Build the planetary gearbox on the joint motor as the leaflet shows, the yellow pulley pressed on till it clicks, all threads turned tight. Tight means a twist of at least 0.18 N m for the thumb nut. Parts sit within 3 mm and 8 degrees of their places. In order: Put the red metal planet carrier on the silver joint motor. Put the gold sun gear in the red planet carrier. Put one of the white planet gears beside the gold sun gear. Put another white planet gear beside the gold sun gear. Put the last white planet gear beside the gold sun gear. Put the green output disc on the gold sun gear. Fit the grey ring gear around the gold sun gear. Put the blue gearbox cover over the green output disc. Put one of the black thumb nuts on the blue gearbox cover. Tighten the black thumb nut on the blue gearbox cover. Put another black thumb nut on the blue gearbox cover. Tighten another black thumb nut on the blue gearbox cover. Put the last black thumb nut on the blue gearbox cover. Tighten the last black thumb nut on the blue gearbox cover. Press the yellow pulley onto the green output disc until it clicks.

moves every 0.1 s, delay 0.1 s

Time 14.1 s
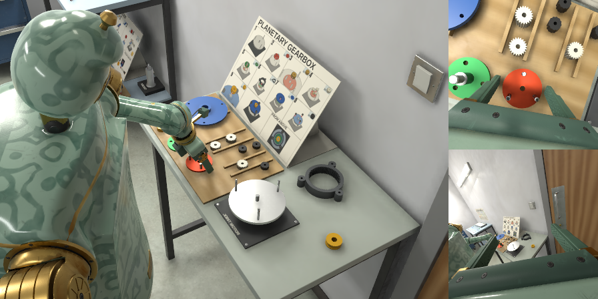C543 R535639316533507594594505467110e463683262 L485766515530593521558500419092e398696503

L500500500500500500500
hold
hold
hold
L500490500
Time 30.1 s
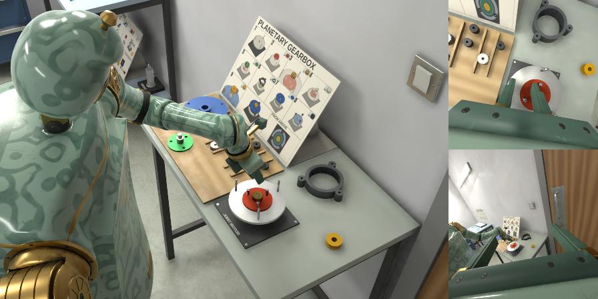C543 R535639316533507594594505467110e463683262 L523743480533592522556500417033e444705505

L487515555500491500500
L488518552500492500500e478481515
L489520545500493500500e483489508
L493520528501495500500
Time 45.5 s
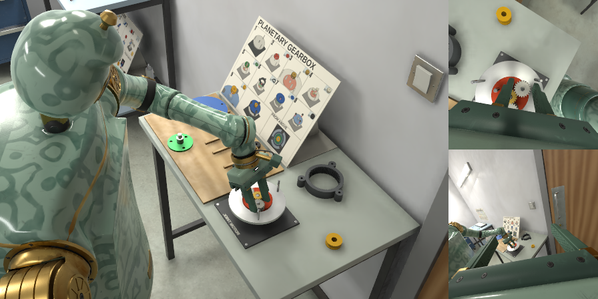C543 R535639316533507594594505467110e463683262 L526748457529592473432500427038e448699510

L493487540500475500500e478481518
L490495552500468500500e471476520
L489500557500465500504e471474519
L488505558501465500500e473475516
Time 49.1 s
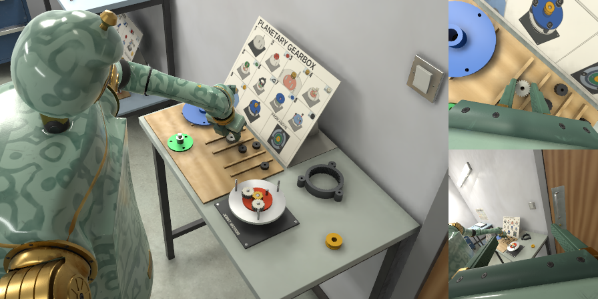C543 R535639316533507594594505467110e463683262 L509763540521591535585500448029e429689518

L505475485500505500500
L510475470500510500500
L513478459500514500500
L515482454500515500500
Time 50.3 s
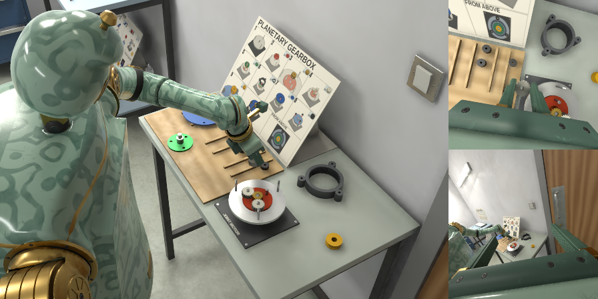C543 R535639316533507594594505467110e463683262 L527741488537591518543501410029e443697513

L515493453500514499500e524517480
L513497459499512499500e521515482
L508504473499509500500e512511487
L504509487
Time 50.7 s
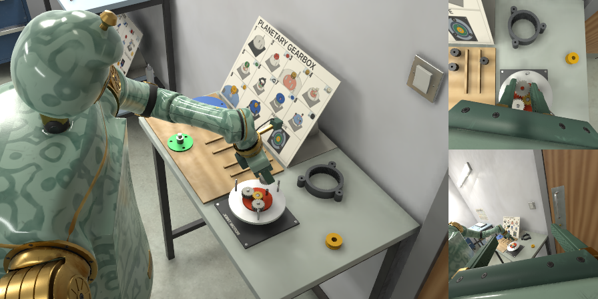C543 R535639316533507594594505467110e463683262 L532740472540591512528500404029e450702506

L501507496
L500503499
hold
L500500500500501500500
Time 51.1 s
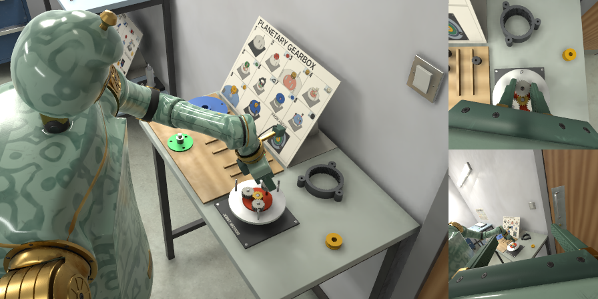C543 R535639316533507594594505467110e463683262 L532742470540591511526500403029e451704504

hold
hold
hold
L499501500
L499502500
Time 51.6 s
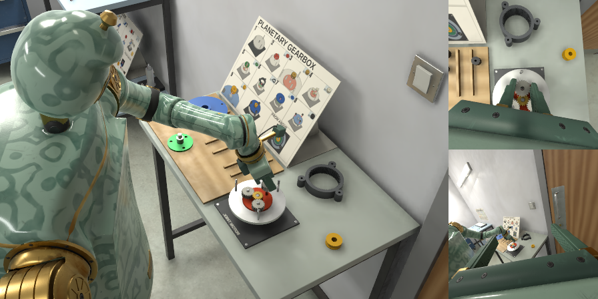C543 R535639316533507594594505467110e463683262 L532742470540591511525500403029e451704504

L499502500
L499503499
L500504499
L500504500
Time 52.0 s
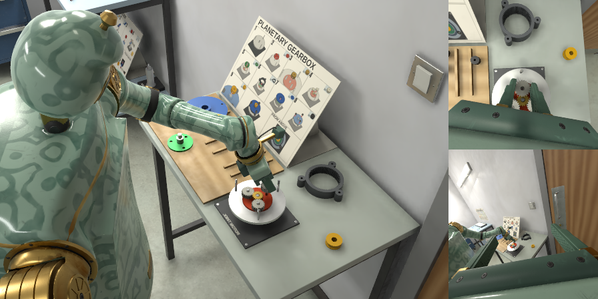C543 R535639316533507594594505467110e463683262 L532744470540591511525500403029e451704504

L500504500
L499505500
L499505500
L499505500
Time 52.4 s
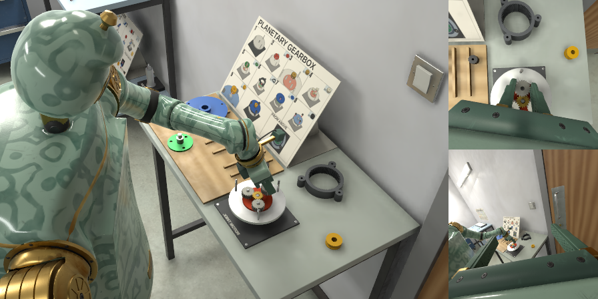C543 R535639316533507594594505467110e463683262 L532746470540591511525500403029e450705504

L500505500
L500505500
L500504501
L500504500
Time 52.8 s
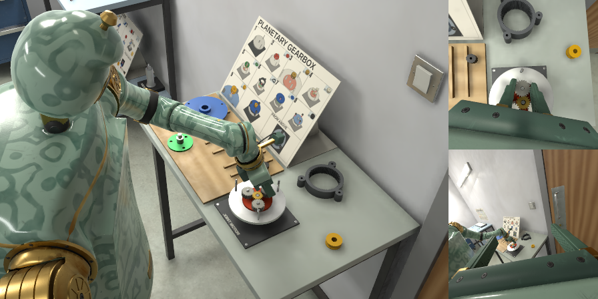C543 R535639316533507594594505467110e463683262 L532748470540591511525500403029e450705503

L500504500
L500505500
hold
hold
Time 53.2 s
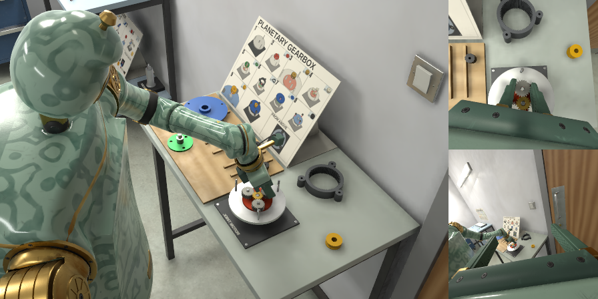C543 R535639316533507594594505467110e463683262 L532749470540591511525500403029e450706503

hold
L499502500499499500510
L499501500499499500509
L500500501500500500500
hold
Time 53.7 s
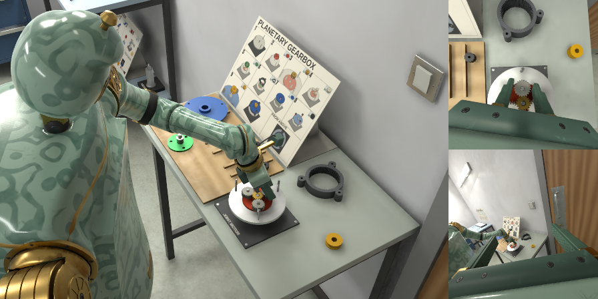C543 R535639316533507594594505467110e463683262 L532749470540591511526500403038e449706503

hold
hold
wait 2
L500490500
L497481502500499500500
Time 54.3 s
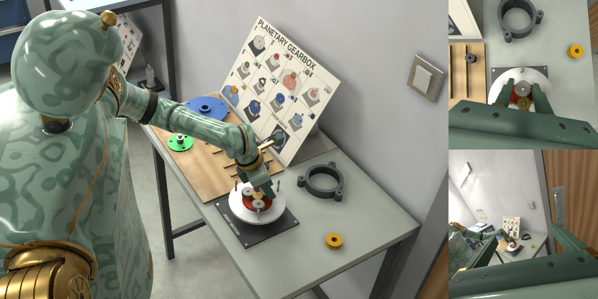C543 R535639316533507594594505467110e463683262 L532749470540591511526500403038e450706503

L486480514500492500500
L474486527499485500500e479488517
L465492537499480501500e469483521
L461498541499479501500e466477523
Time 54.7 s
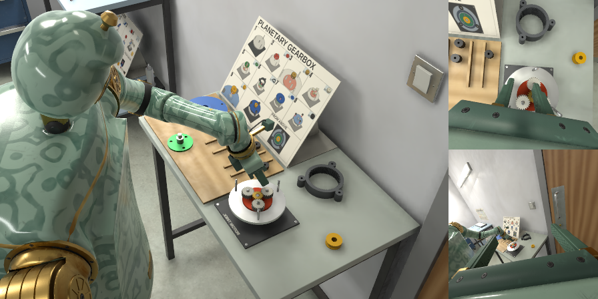C543 R535639316533507594594505467110e463683262 L525742477538591516539499408038e446702508

L460502541500479501500e465471524
L459504541500478501500e466467523
L458504542499478501500e468462520
L458505542499478502500
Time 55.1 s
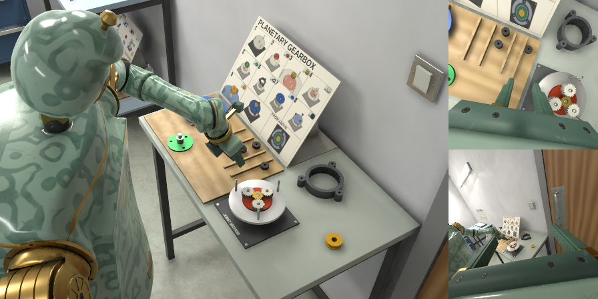C543 R535639316533507594594505467110e463683262 L508742494531591525565499424038e431690518

L458505541500478502500e472460514
L459505540500478501500e467474504
L459505541500478501500e459493493
L458506542500478501500
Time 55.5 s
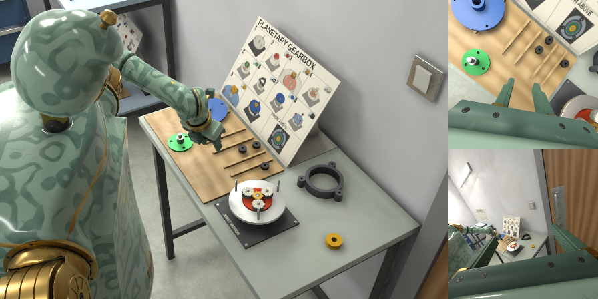C543 R535639316533507594594505467110e463683262 L492744511522592532585498448038e418675523

L458507542500478501500
L459508541500478502500e463513478
L461510538500479502500e469519475
L466512533501482501500
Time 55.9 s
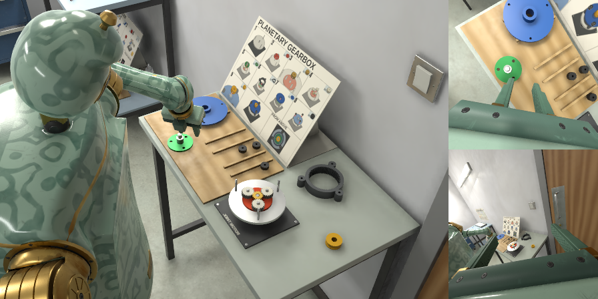C543 R535639316533507594594505467110e463683262 L475747528510593535597499476038e401678515

L477515521501488501500
L489517510501494501500
L497511503
L499504500500499500500
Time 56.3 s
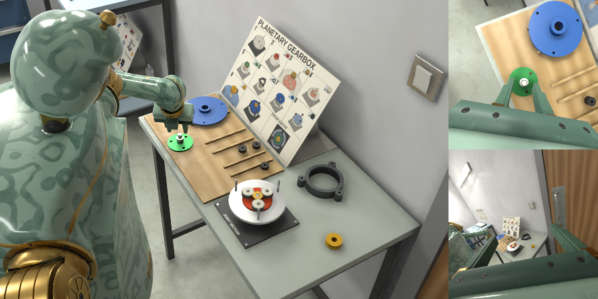C543 R535639316533507594594505467110e463683262 L467754535503593537600500490038e395683510

hold
hold
hold
L502506502500511500500
L504512503500520500500
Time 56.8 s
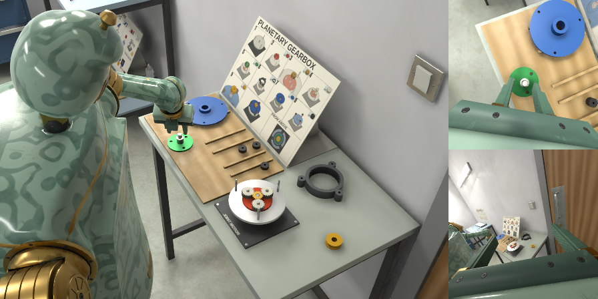C543 R535639316533507594594505467110e463683262 L467754535503593537600500491038e395683510

L503517502500521500500
L502518500500517499500
L502516500500510499500
L500513500500503500470
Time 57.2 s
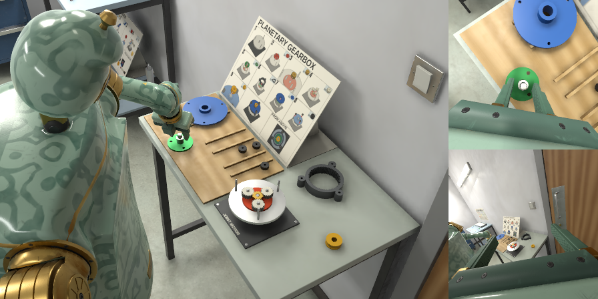C543 R535639316533507594594505467110e463683262 L468760536513593535594500465038e394682510

L500507500
hold
hold
hold
hold
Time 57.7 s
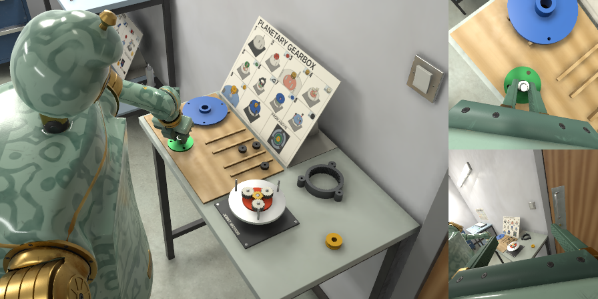C543 R535639316533507594594505467110e463683262 L468763536514593535593500462021e395683510

L500492499e496500498
L501482498e492502494
L506469492500503500500e493501494
L512463483500505500500e496504495
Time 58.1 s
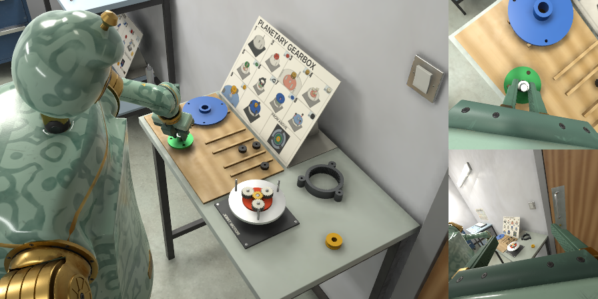C543 R535639316533507594594505467110e463683262 L469759535514593534592500462021e393683508

L519466473501506500500e506509498
L526472466501507500500e515507506
L529477462500507500500
L530481459499507500500
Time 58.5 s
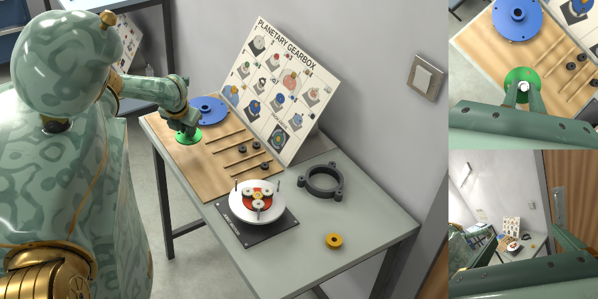C543 R535639316533507594594505467110e463683262 L478745523517593534588500453021e395686508

L531483457499507500500
L532485457500507500500e546498521
L531487457500507500500e550499518
L531488457499508500500e554500513
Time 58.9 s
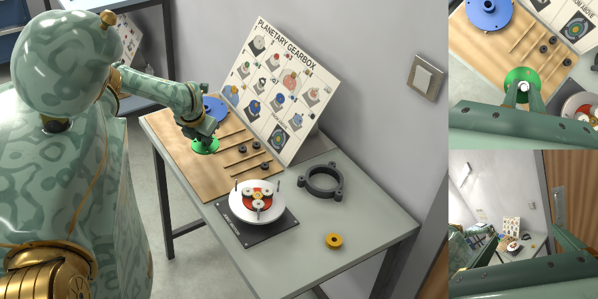C543 R535639316533507594594505467110e463683262 L490739506520593532584501445021e410684517

L531489457499507500500e552512503
L531490457500507499500e549528488
L532491456500507499500e546536478
L532493456499508499500e546535471
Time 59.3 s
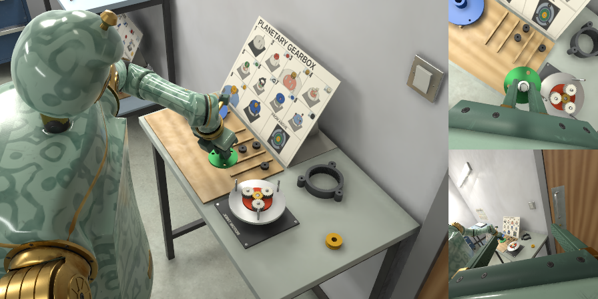C543 R535639316533507594594505467110e463683262 L505734486523593530577501436021e437694515

L532496456499508500500
L531501457500507500500
L528508461500506499500
L521516469500506499500
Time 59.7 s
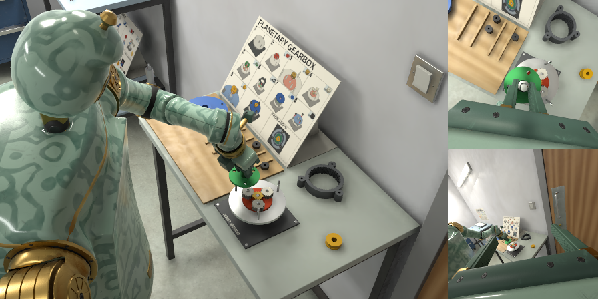C543 R536639316533507594594505467110e463683262 L517734470525593528571502429021e451703505

L511519482
L504518493499502499500e495510490
L500511499499501500500
hold
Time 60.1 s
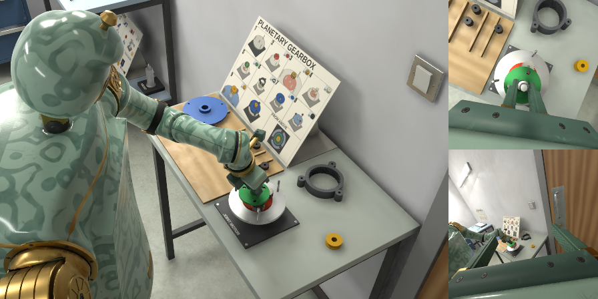C543 R535639316533507594594505467110e463683262 L522742463527593526567501426021e456709497

hold
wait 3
L501500501
L502501502
L503500503
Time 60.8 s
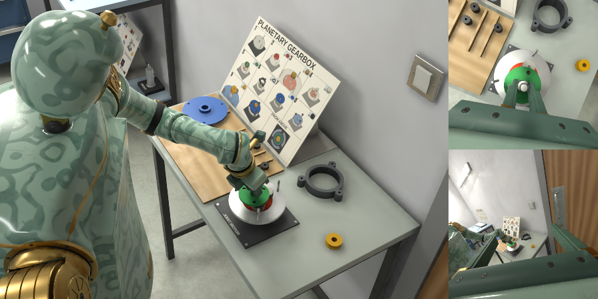C543 R535639316533507594594505467110e463683262 L522742463527593526567501426021e455710497

L503500504501500499500
L503500503
L503501503
L503500503
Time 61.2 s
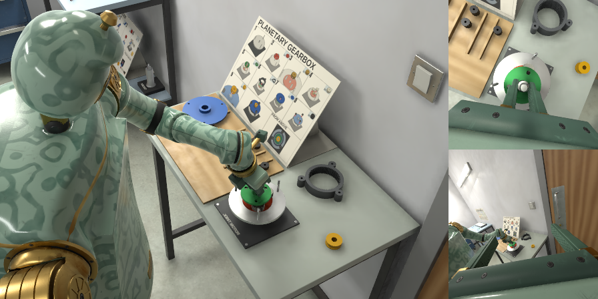C543 R535639316533507594594505467110e463683262 L523743465528592526567501425021e455709497

L503500503
L501502502
L500504501
L499504500501500500500
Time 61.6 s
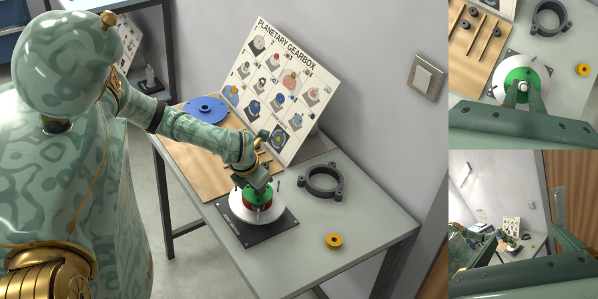C543 R535639316533507594594505467110e463683262 L524744466528592526567501425021e455709498

L499504500
L500504500
L500504500
hold
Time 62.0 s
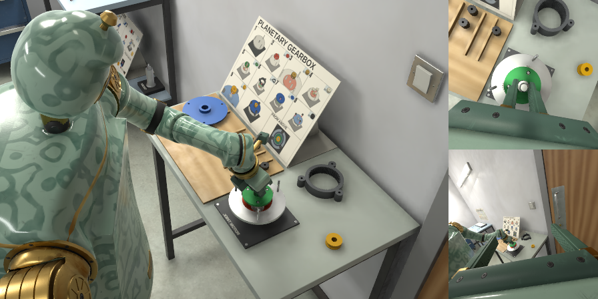C543 R535639316533507594594505467110e463683262 L524745466528592527567502426021e455709497

hold
L499503500500500501500
hold
L499503500500500501510
L500502500500500501508
L500501500
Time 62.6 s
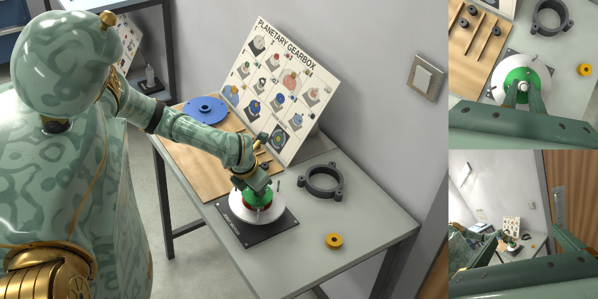C543 R535639316533507594594505467110e463683262 L524746466528592527567501426030e455709498

hold
hold
hold
hold
